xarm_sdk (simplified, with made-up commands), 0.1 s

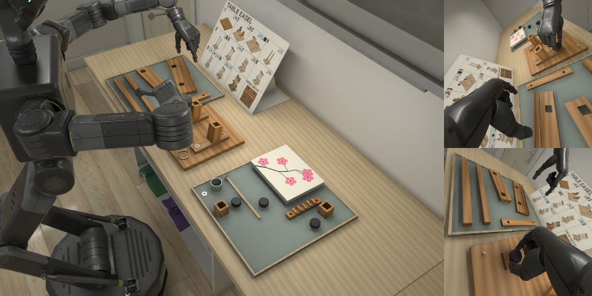R 400 71 928, 1 0 -100, 47 88 0, 17, tips 15 24 124, 15 67 125, 7 45 70, -10 41 62, -22 41 56. L 505 343 1013, 0 0 -100, -50 87 0, 56, tips 15 2 124, 15 -95 125, 6 -44 74, -10 -40 66, -22 -39 60. Base. Camera 237 -1059 1887, 20 68 -70, 96 -28 0
right.set_servo_cartesian([400.1, 70.8, 928.0, 179.8, 0.8, 152.0])
right.set_gripper_position(147)
right.move_thumb(15.3, 24.4, 124.1)
right.move_index(15.0, 67.4, 125.5)
right.move_middle(6.7, 44.7, 70.0)
right.move_ring(-9.8, 40.9, 62.1)
right.move_little(-21.9, 41.2, 55.8)
left.set_servo_cartesian([504.8, 342.6, 1012.7, -179.8, 0.0, -150.2])
left.set_gripper_position(499)
left.move_thumb(15.0, 1.8, 124.3)
left.move_index(15.1, -95.4, 125.4)
left.move_middle(6.1, -43.5, 74.4)
left.move_ring(-9.9, -40.0, 66.3)
left.move_little(-21.5, -39.1, 59.9)
base.move(0.0, 0.0, 0.0)

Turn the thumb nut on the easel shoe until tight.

right.set_servo_cartesian([399.8, 70.9, 928.7, 179.8, 0.8, 151.9])
right.set_gripper_position(194)
right.move_thumb(15.9, 21.0, 124.1)
right.move_index(15.1, 71.4, 125.4)
right.move_middle(6.6, 44.6, 69.6)
right.move_ring(-9.8, 40.8, 61.7)
right.move_little(-21.7, 41.2, 55.8)
left.set_servo_cartesian([504.7, 342.7, 1012.7, -179.8, 0.0, -150.2])
left.set_gripper_position(496)
left.move_thumb(15.6, 1.9, 124.3)
left.move_index(15.5, -96.0, 125.4)
left.move_middle(6.1, -43.5, 75.0)
left.move_ring(-9.7, -40.1, 66.7)
left.move_little(-20.5, -39.1, 59.9)
base.move(0.1, -0.1, 0.0)
